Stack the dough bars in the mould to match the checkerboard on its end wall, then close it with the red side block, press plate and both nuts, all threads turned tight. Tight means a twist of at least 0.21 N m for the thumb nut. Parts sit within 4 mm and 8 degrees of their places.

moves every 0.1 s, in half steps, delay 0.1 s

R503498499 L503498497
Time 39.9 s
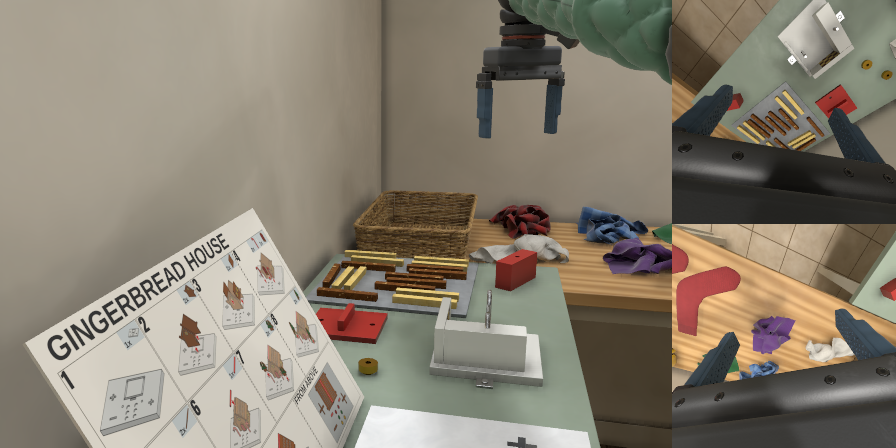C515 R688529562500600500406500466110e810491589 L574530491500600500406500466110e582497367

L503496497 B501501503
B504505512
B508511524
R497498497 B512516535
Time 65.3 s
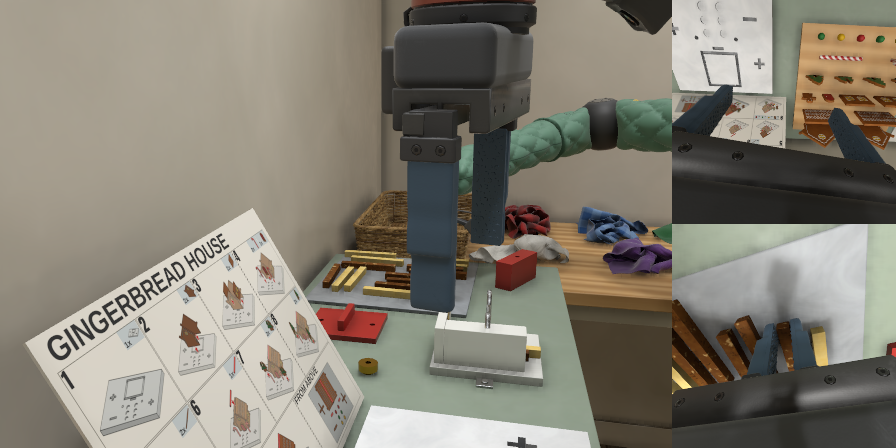C515 R549611536500600500467500405013e656537601 L520529334500600500456500410110e612497250

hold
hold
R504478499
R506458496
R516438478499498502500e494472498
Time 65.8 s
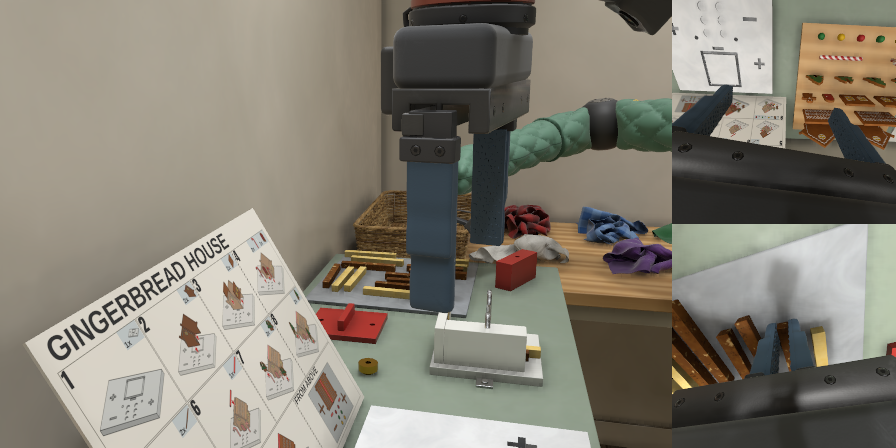C515 R549608536500600500467500406012e656535601 L519529334500600500456500410110e612497250

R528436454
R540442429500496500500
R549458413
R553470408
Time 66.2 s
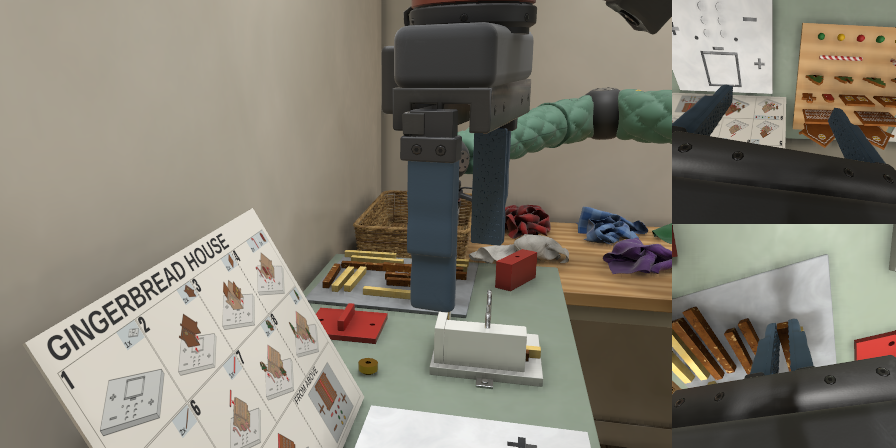C515 R555597525500600500469500405012e655530601 L520529334500600500456500410110e612497250

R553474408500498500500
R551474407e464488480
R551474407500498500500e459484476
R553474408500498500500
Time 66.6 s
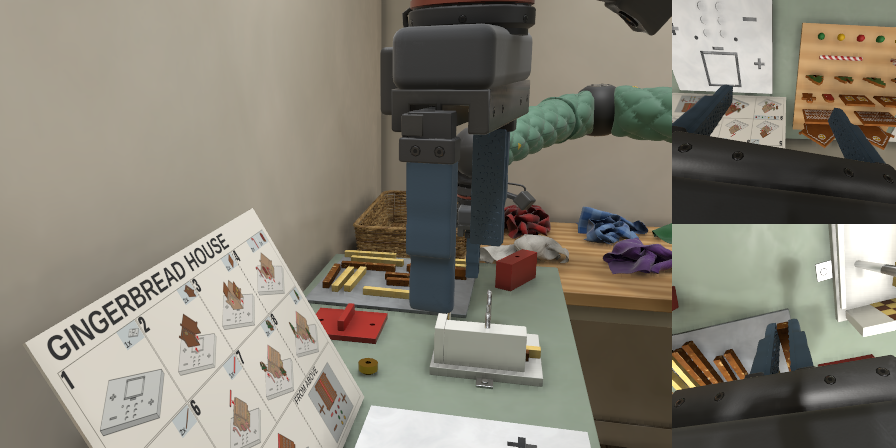C515 R565592505500600500470500405012e650526598 L520529334500600500456500410110e612497250

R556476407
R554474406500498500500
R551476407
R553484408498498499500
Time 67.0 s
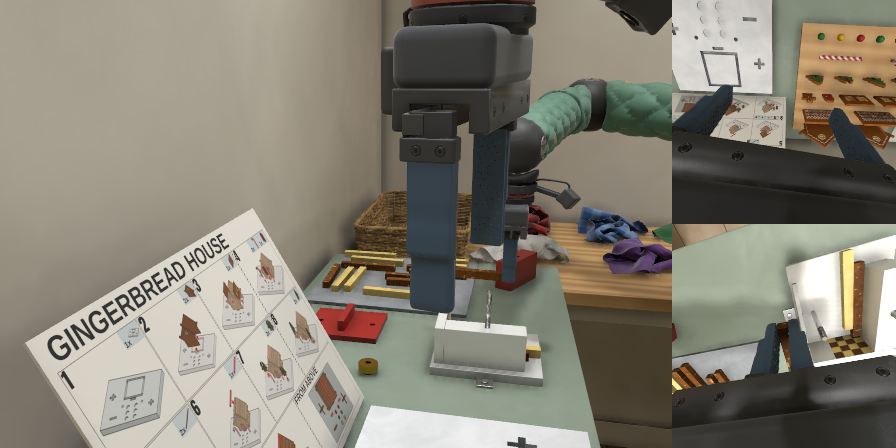C515 R575587486500600501472501404012e641524592 L520529334500600500456500410110e612497250

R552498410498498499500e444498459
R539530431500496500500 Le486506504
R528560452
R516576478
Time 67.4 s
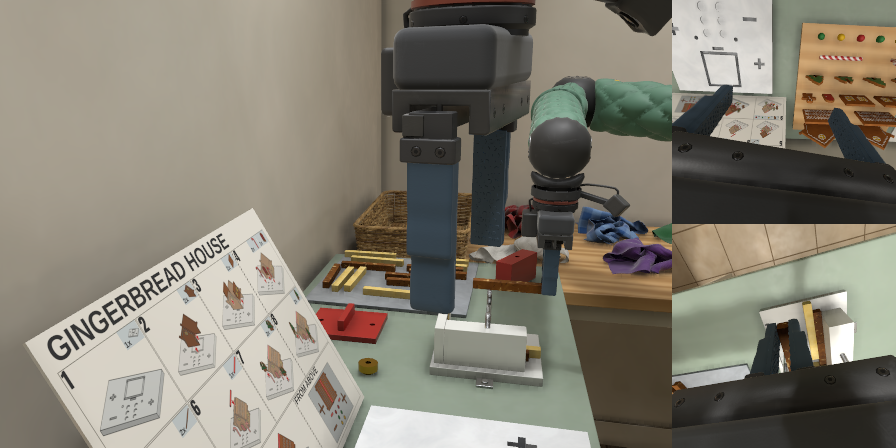C515 R584590469500600501473501404012e631526585 L520529334501600500456500410110e612497250

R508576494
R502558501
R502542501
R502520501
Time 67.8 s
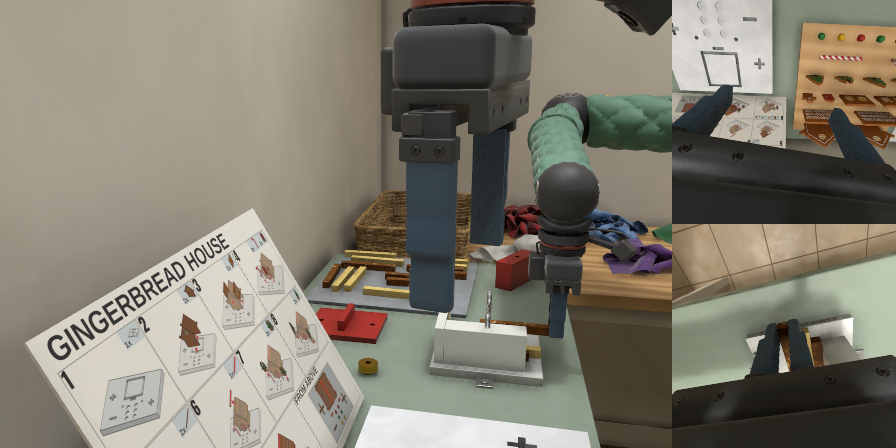C515 R585604468500600500474500404012e630534584 L520529334500600500456500410110e612497250

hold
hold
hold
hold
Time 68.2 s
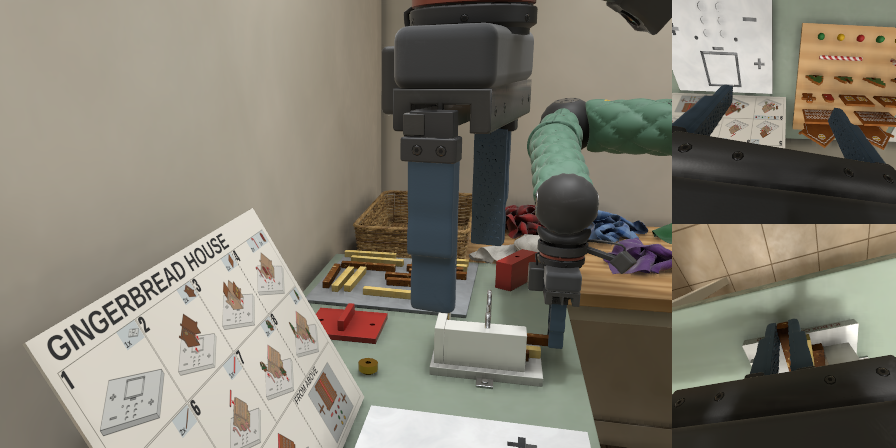C515 R585606468500600500474500404012e630535584 L520529334500600500456500410110e612497250

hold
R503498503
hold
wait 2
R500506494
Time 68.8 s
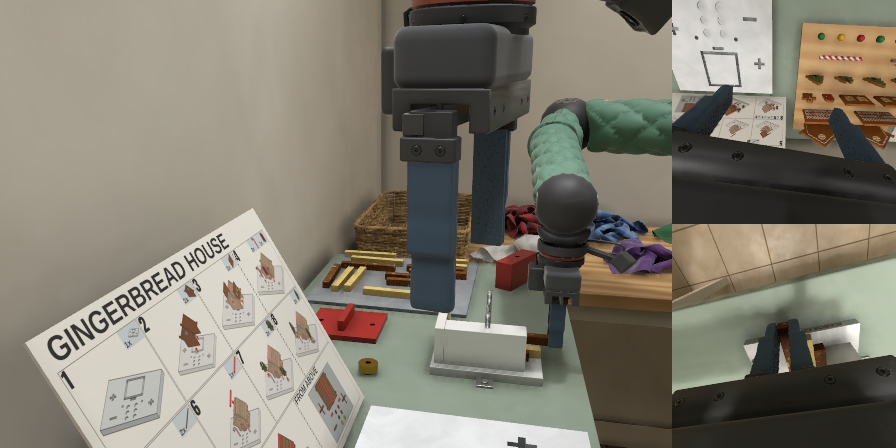C515 R585606468500600500474500404012e630535584 L520529334500600500456500410110e612497250

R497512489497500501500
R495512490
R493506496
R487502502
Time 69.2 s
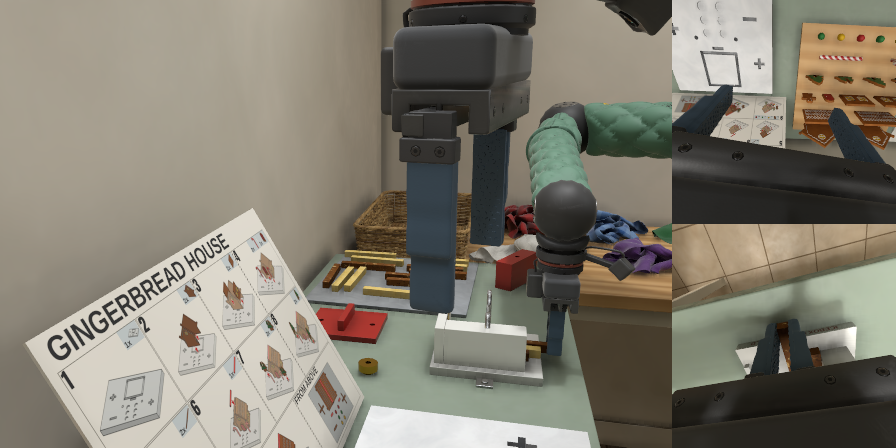C515 R584609466500600499474499404012e629537583 L520530334500600500456500410110e612497250

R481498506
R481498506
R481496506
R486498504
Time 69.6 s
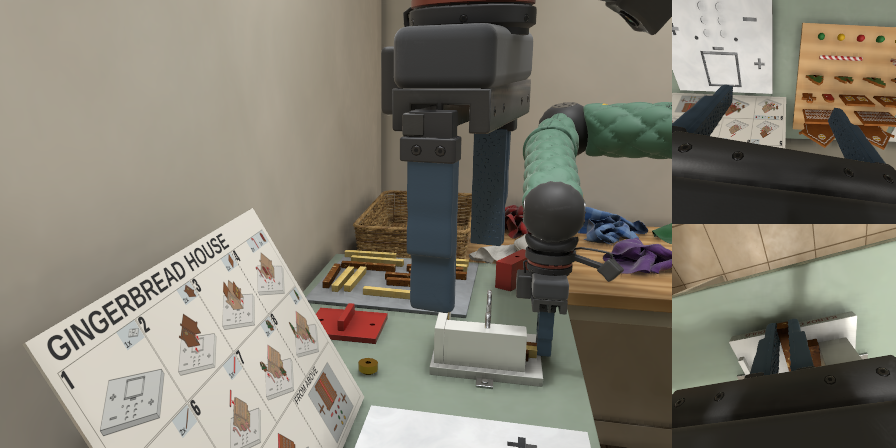C515 R580609467500600499474499404012e629537583 L520529334500600500456500410110e612497250

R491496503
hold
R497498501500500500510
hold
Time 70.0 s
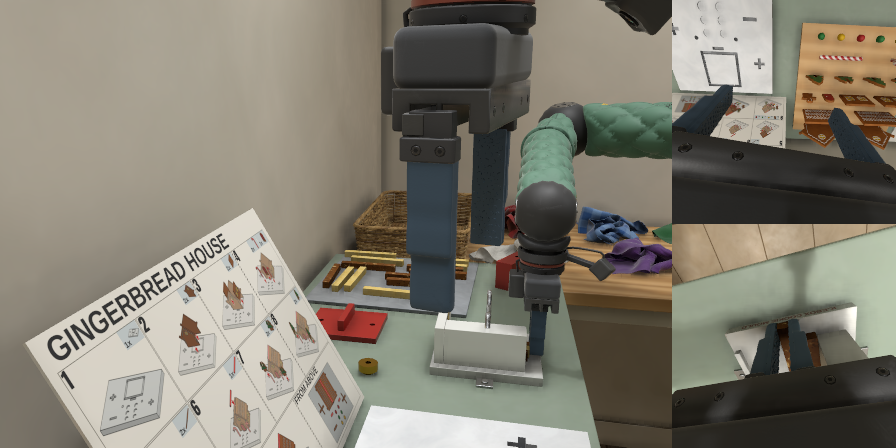C515 R578609467500600499474499404018e628537582 L520529334500600500456500410110e612497250

hold
hold
hold
R504496501
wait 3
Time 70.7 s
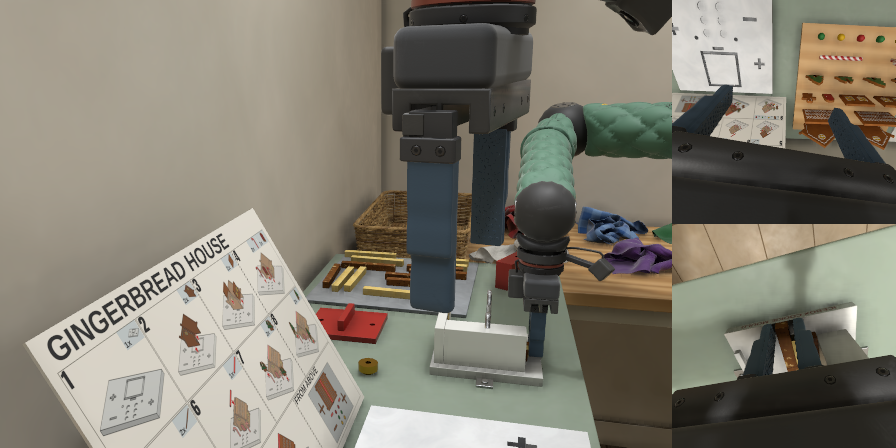C515 R578609468500600499474499404022e628537582 L520529334500600500456500410110e612497250

R502478501
R502456501
R502428501
R503410503
R496400513e505442504
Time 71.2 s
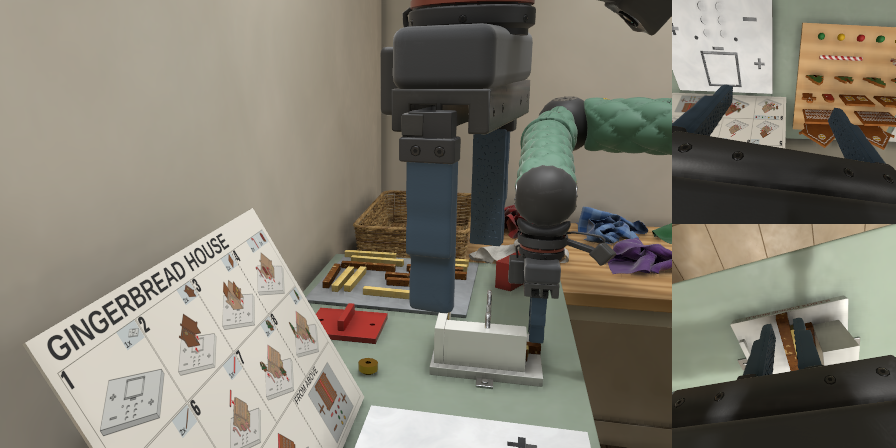C515 R578599468500600499474499404022e629530583 L520529334500600500456500410110e612497250

R487406527500502500500
R471442556
R456480583500504500500
R448512595
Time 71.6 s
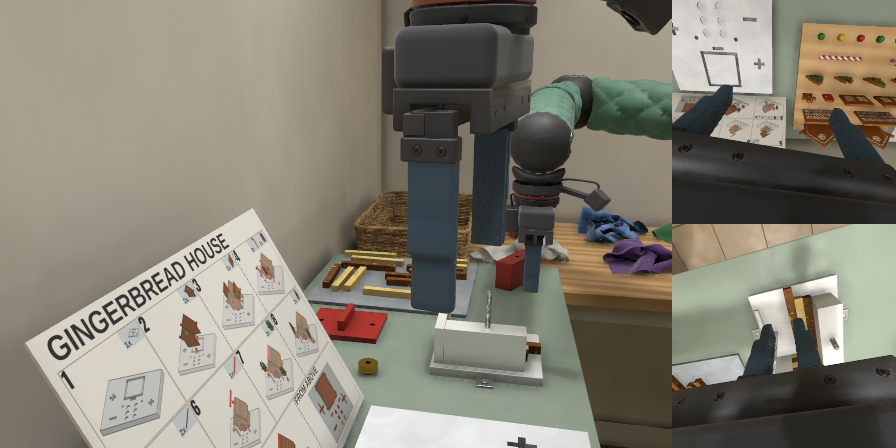C515 R573584475500600500473500404022e635523588 L520529334500600500456500410110e612497250

R448524595
R449530591502502501500
R449530591e522516516
R449530591502502501500e522514516
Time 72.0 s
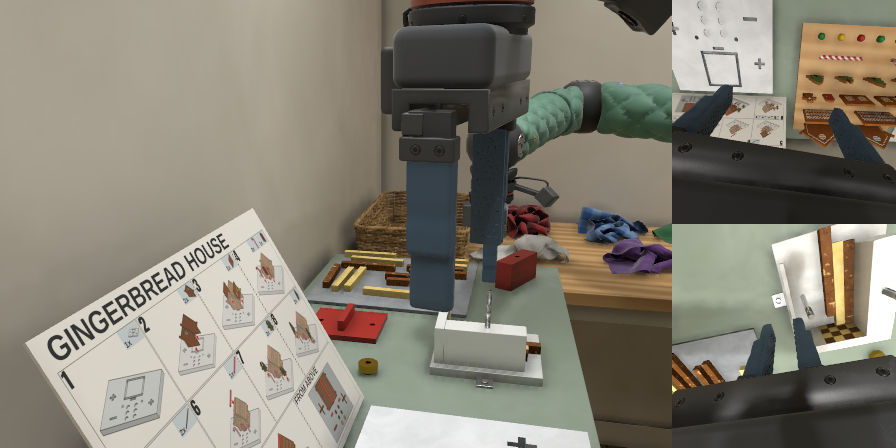C515 R562589495500600500471500404022e643527593 L520529334500600500456500410110e612497250

R449528591500502500500e517516512
R451528591500504500500e512520508
R449526593e509516505
R453532586
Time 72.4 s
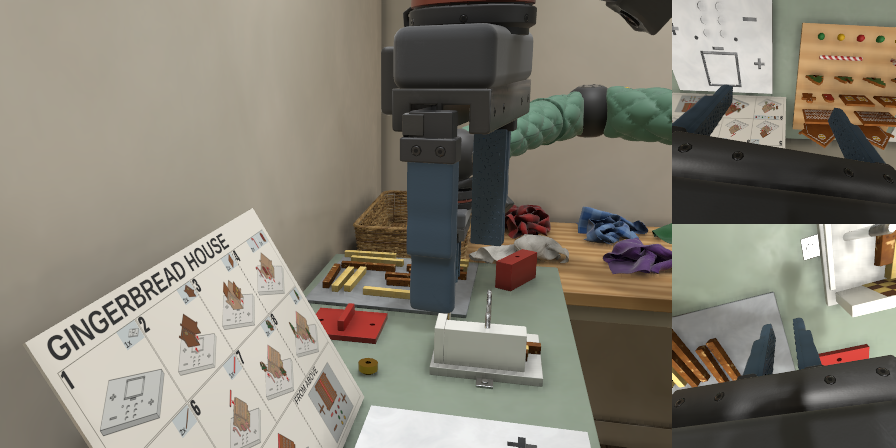C515 R551596514501600500469500405022e647529596 L520529334500600500456500410110e612497250

R458530579
R471530558502502501500
R483526532
R494514513
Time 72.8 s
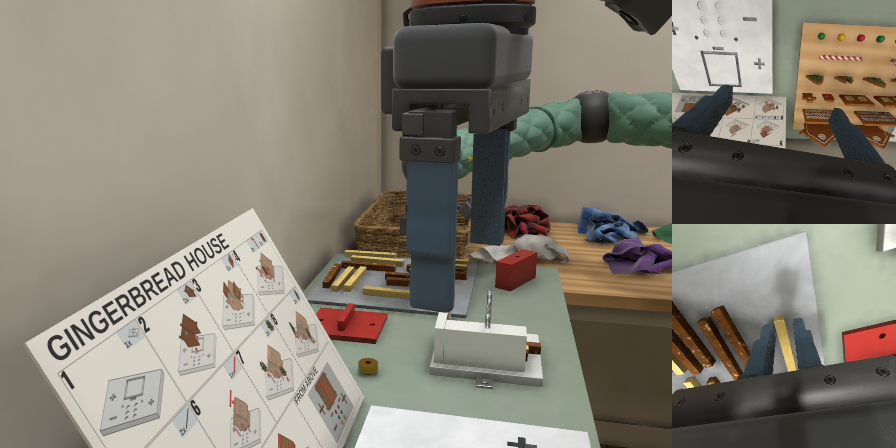C515 R543602528501600500468500405022e648533597 L520529334500600500456500410110e612497250

hold
hold
hold
hold
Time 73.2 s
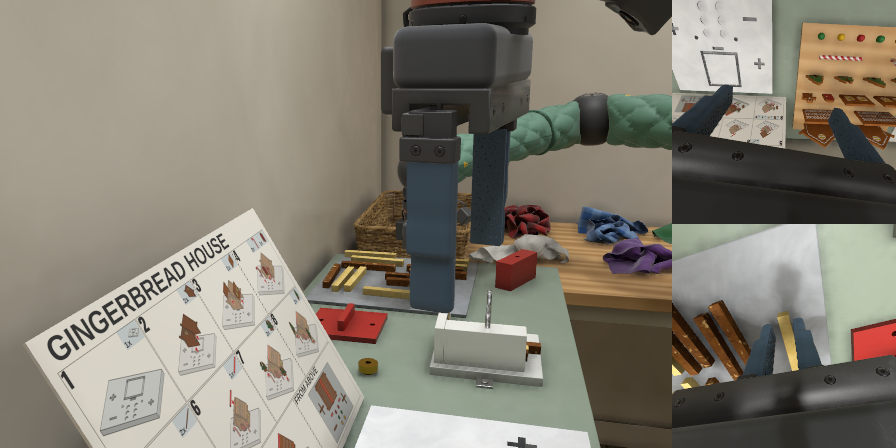C515 R542604529500600500468500405022e648533597 L520529334500600500456500410110e612497250

hold
R503498499
hold
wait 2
R504512501499502502500
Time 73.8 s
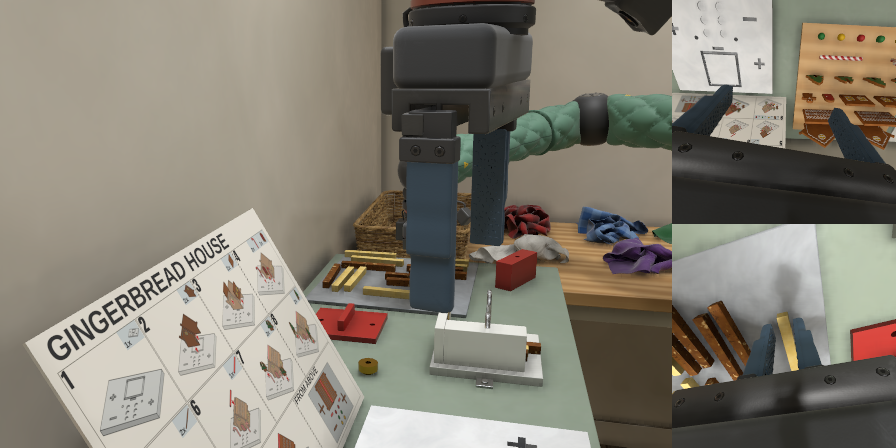C515 R542604528500600500468500405022e648533597 L520529334500600500456500410110e612497250

R504524501
R504530501
R502526501
R502516501
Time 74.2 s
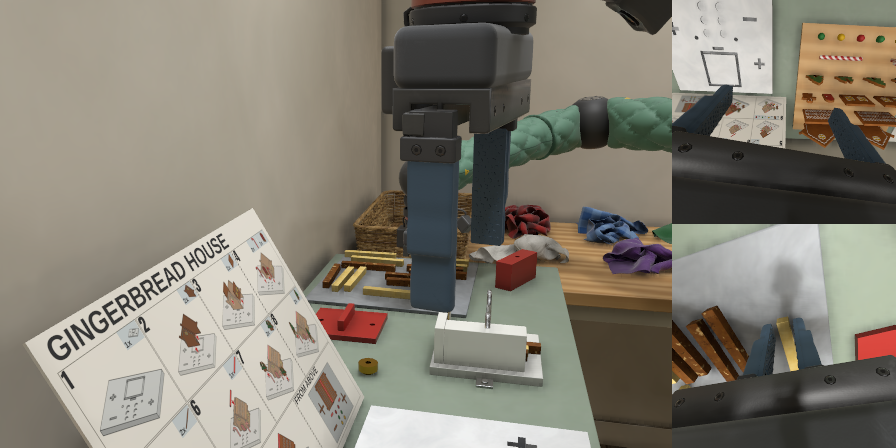C515 R543609529500600500467500405022e648536597 L520529334500600500456500410110e612497250

R502504501
hold
R502498501500500500489
hold
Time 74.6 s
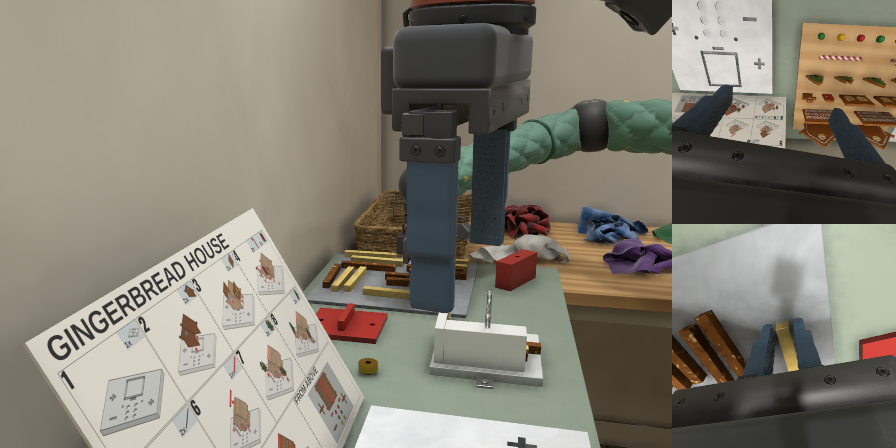C515 R542611529500600500467500405022e648537597 L520529334500600500456500410110e612497250

hold
hold
R504496501
hold
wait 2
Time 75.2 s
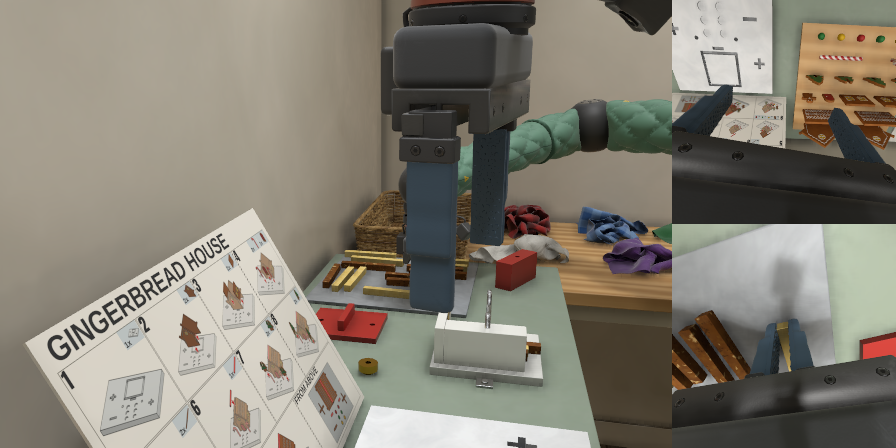C515 R543611529500600500467500405012e648537597 L520529334500600500456500410110e612497250

R503478499
R506458494
R524444472
R545446447500498500500e496478499
R557450428e494476498
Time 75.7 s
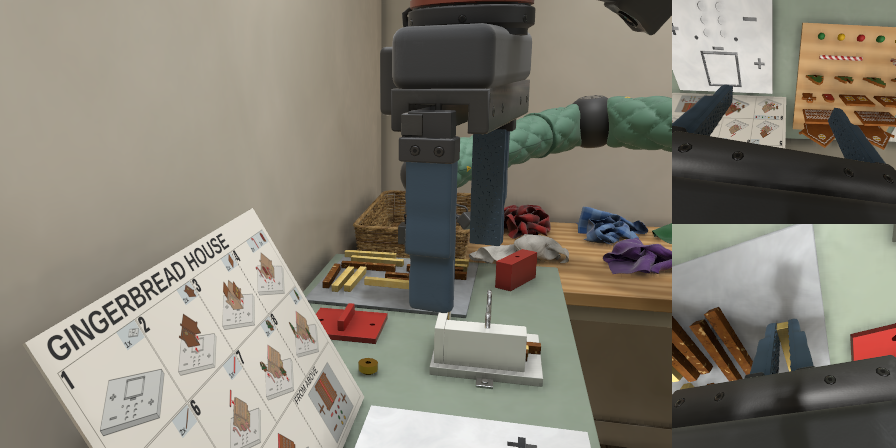C515 R545603525500600500467500405012e649532597 L520529334500600500456500410110e612497250

R561456423500498500500e489480494
R565460418e484486491
R565460418498498499500e481486487
R565460416498498499500
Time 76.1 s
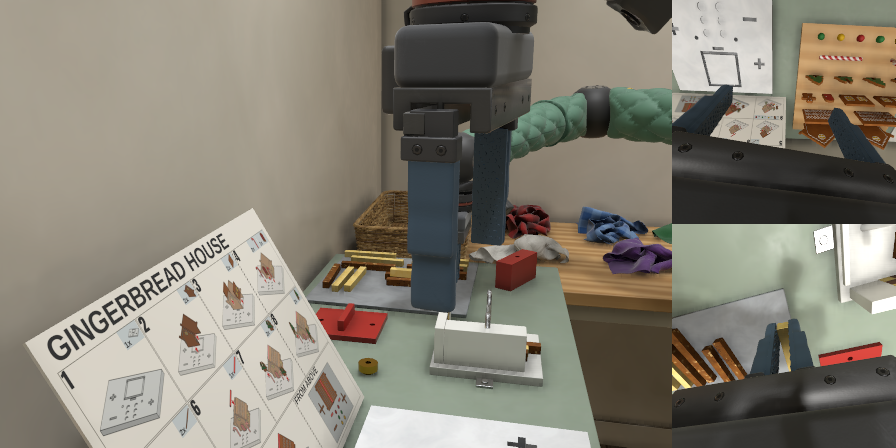C515 R558594508499600500469500405012e648528597 L520529334500600500456500410110e612497250

R565460418498498499500
R567460417500496500500
R567462417
R565462416e461480472
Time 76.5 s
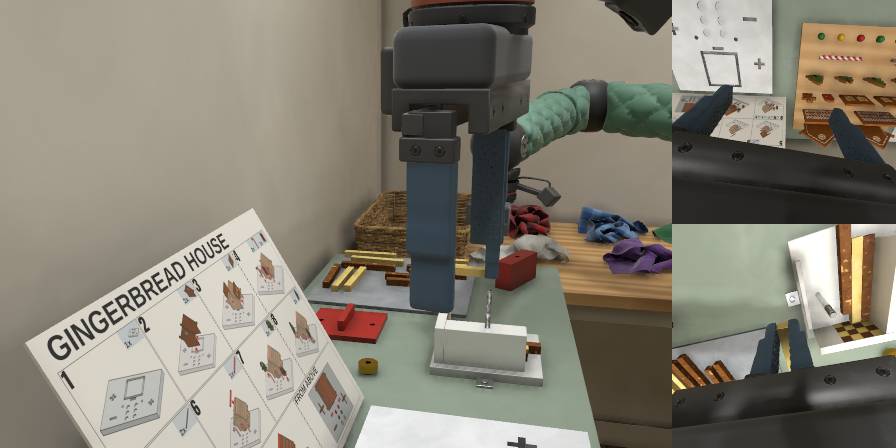C515 R571586491499600500471500404012e643524594 L520529334500600500456500410110e612497250

R563468417498498499500e461480472
R561494423
R553528435499496497500
R534556459
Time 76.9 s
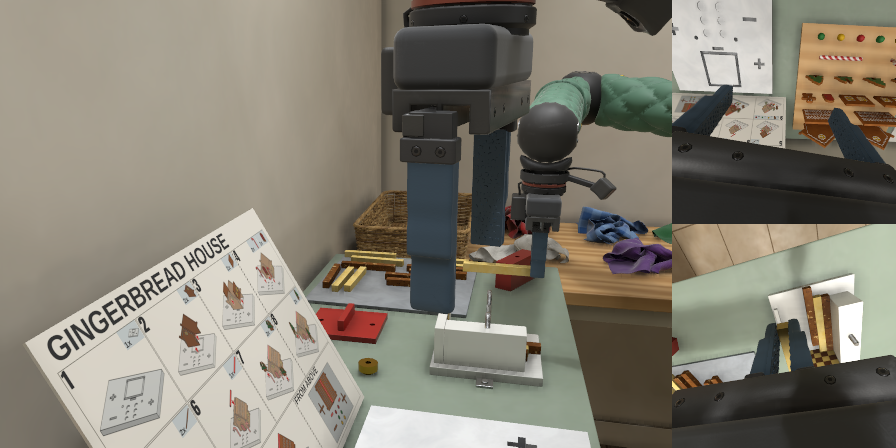C515 R583583475499600500472500404012e636523588 L520530334500600500456500410110e612498250

R516572482
R505576497
R504572501
R502558501499500502500e494534494
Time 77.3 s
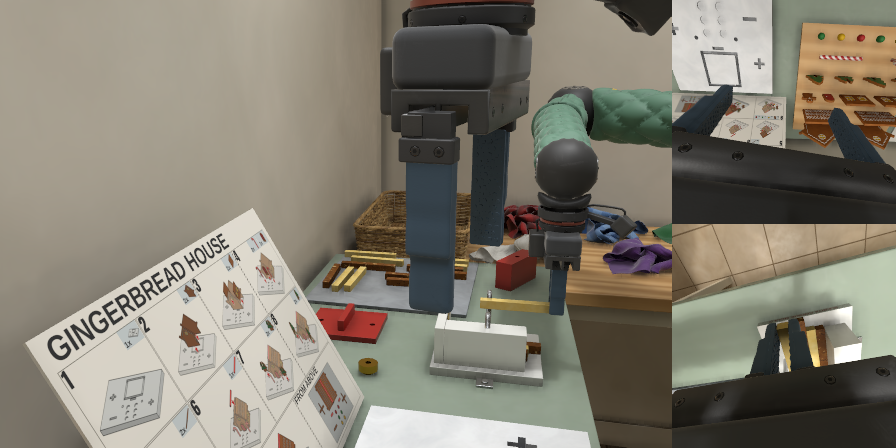C515 R586598471500600500473500404012e634532587 L520530334500600500456500410110e612497250

R502544501
R502520501
R504508501
hold
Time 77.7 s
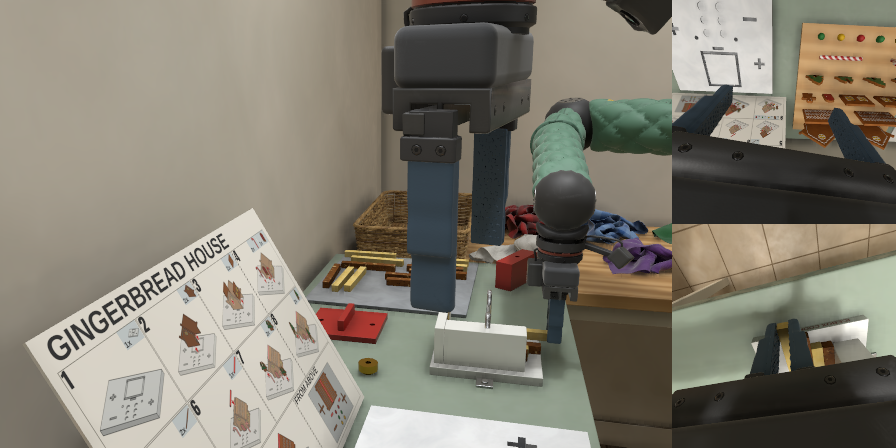C515 R586606471500600500473500404012e633535587 L520529334500600500456500410110e612497250

hold
hold
R501504496
R500512494502498501500
R498514493
